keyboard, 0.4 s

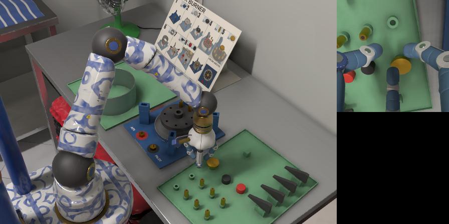R 108 1078 915, 0 100 0, 13 0 99, 31, tips 0 -23 147, 20 11 146, -20 12 146. Base. Camera 1175, 0 69 73, 100 0 0

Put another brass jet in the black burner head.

> d8 f15 s40 e4
